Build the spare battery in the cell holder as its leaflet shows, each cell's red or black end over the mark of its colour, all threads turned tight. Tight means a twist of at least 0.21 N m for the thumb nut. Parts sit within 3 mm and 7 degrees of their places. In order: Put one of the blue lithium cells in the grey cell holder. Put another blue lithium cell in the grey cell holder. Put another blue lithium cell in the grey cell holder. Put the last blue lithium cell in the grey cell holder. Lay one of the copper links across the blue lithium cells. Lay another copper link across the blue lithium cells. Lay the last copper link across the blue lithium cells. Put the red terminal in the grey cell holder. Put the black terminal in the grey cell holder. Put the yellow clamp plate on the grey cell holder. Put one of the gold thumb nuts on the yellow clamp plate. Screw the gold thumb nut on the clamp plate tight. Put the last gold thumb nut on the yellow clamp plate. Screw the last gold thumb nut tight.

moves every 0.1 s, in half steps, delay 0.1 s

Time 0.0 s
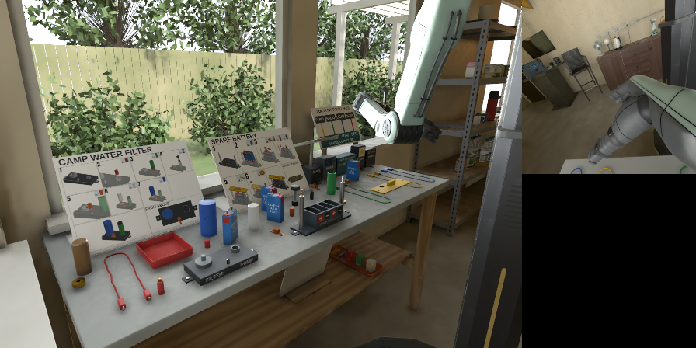C517 R663553572574557535544498410115t519487648i527625649m505626650r484626645e609538494

hold
Rm500498500
Ri497500500m500477498r500488501
Ri495500500m501448482r500451492
Ri493500499m502437455r502431465
Rm502456451r503443438
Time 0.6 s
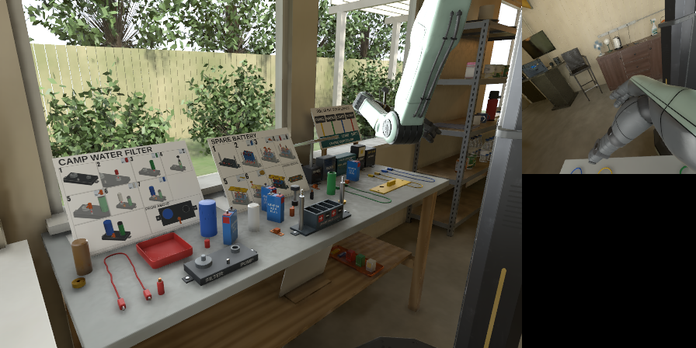C517 R663553572574557535544498410105t519487648i524625649m505597645r484605646e609538494

Rm502482466r504475447
Rm501496487
Rm500498492r500500492
Rm500500495
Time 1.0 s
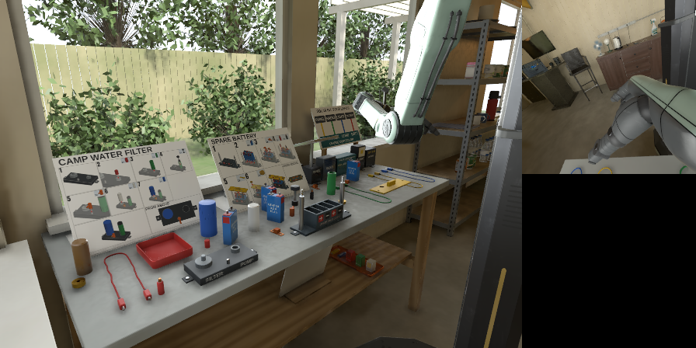C517 R663553572574557535544498410081t520487647i520621650m508553595r487549582e609538494

Rm500500496 B500500503
B500500510
B500500519
B500500528
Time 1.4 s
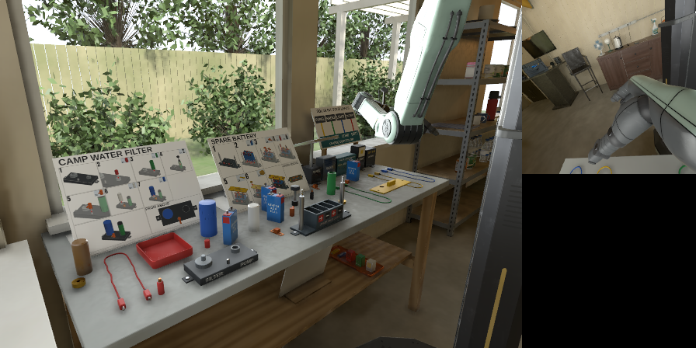C517 R662553573574557536545498411081t520487647i520621650m508553590r487549580e608538494

R498500500 B500500537
B500500545
R498500500 B500500551
B500500556
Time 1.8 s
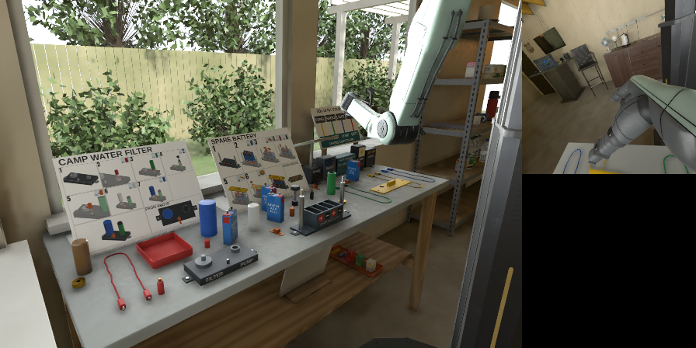C517 R645553576569557545556498417081t520487647i520621650m508553590r487549580e601538491

R498498500 B500500560
B500500562
B500500563
B500500562
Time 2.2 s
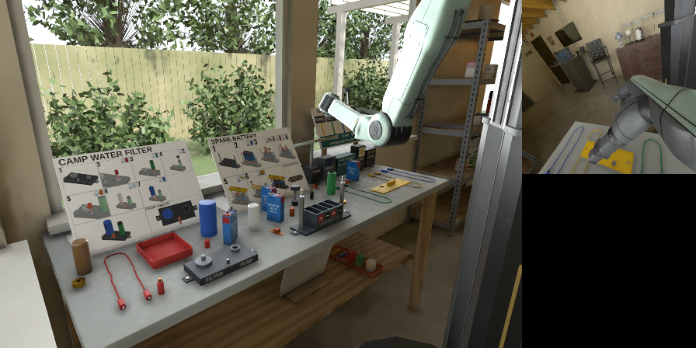C517 R620553577559557557571498429081t520487647i520621650m508552590r487548580e593538485

B500500560
B500500557
B500500553
B500500546
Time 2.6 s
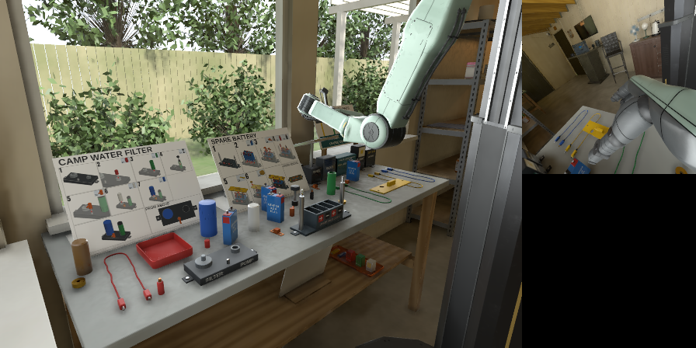C517 R598553574549557566581498442081t520487647i520621650m508552590r487548580e588538480

B500500539
R502500500 B500500531
B500500523
B500500513
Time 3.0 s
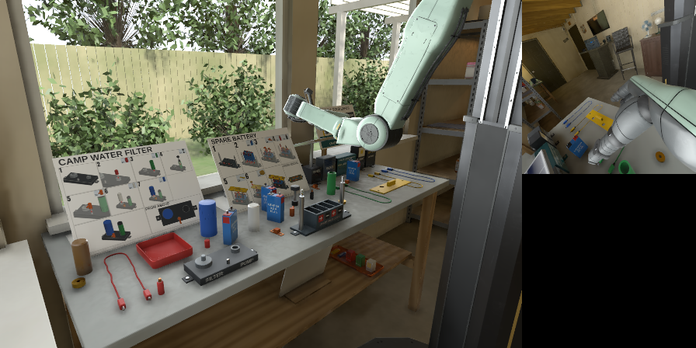C517 R581553569540557572588498453081t520487647i520621650m508552590r487548580e584538474

R502500500 B501500506
B507500508
B516500519
B525501531
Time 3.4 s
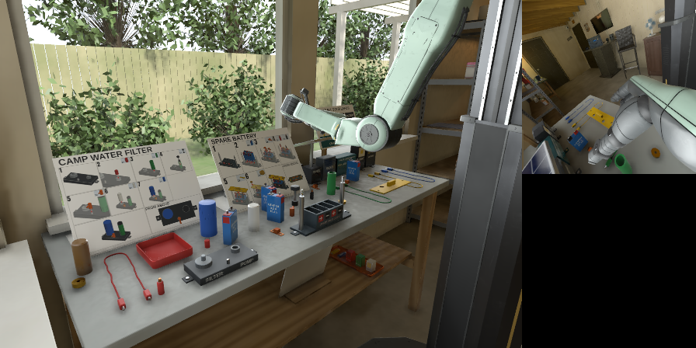C517 R576553568537557573590498456081t520487647i520621650m508552590r487548580e579538472

B534501542
R492500497 B541502548
B545502554
B547502557
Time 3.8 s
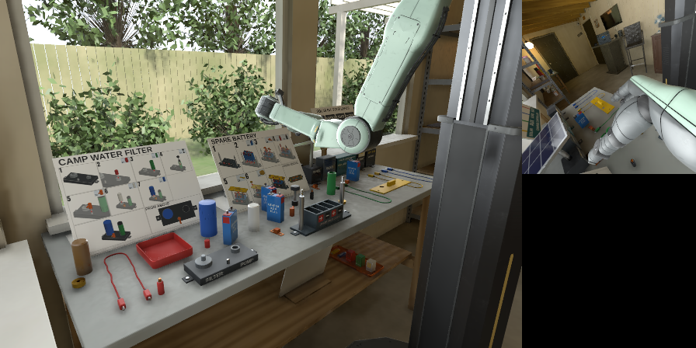C517 R548553560528557577594498467081t520487647i520621650m508552590r487548580e565538466

B548503558
B546503557
R498500498 B542502550
B536502542
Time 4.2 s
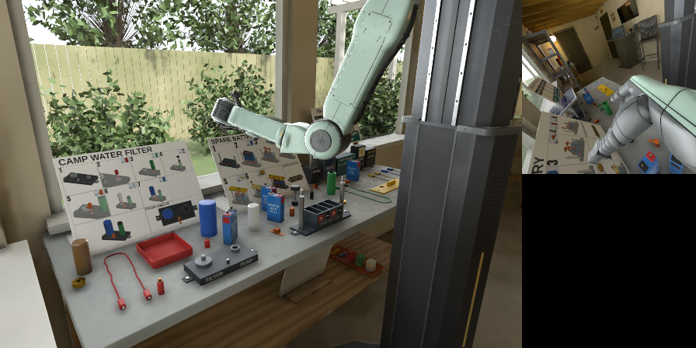C517 R508553542514557581599498484081t520487647i520621650m508552590r487548580e541538452

B528501534
R506498503 B519501522
B509500510
R505500505
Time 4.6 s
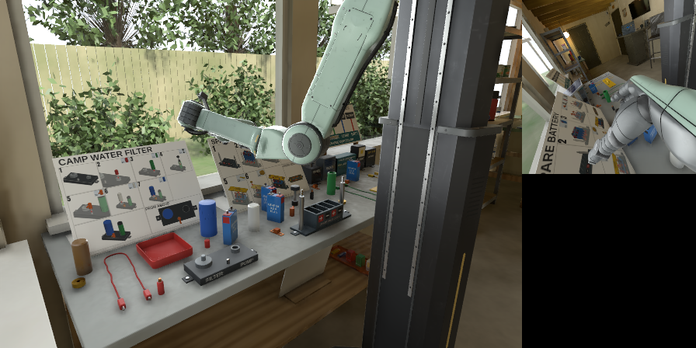C517 R485553526505556582600498495081t520487647i520621650m508552590r487548580e527538442

hold
hold
hold
R498500498
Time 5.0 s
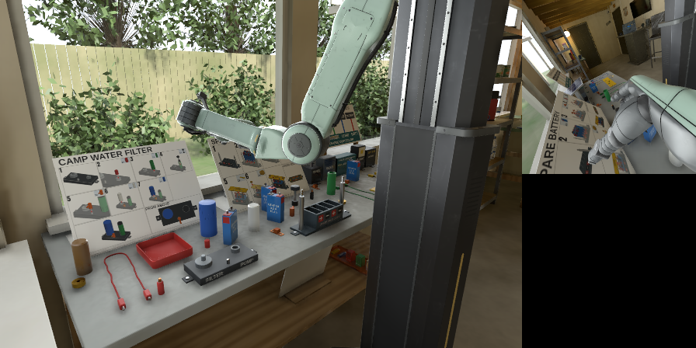C517 R485553527505557582600498495081t520487647i520621650m508552590r487548580e528538442

hold
hold
R503504506502492496500t500501500i499500500
R505510511503482490500t500504501i500497500
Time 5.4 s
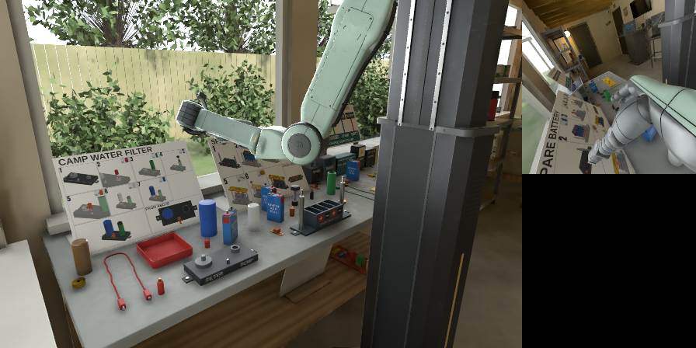C517 R485553527505557582600498495081t520487647i520621650m508552590r487548580e528538442

R506514515506472485500t500507501i500494500
R508516519509464479500t500509501i500491500
R507518521510458473500t500510500i500491500
R503516521510454469500t500510500i500490500
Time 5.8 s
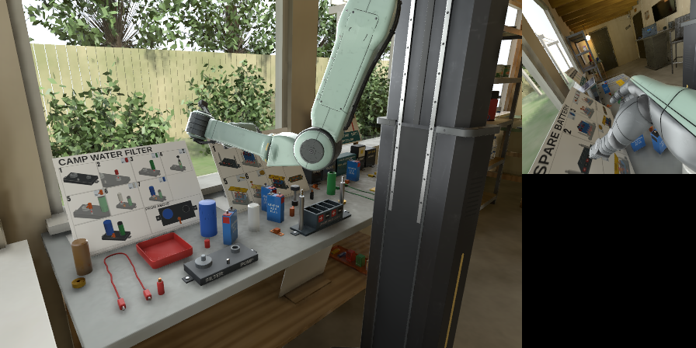C517 R486556531495553584598486515069t520495649i519613650m508552590r487548580e536541438

R500512516511452465500t500510500i500496500
R495510509513452465500t500505500i500496500
R492508503513454465500t500505500i500496500
R490508499513454463500t500504500
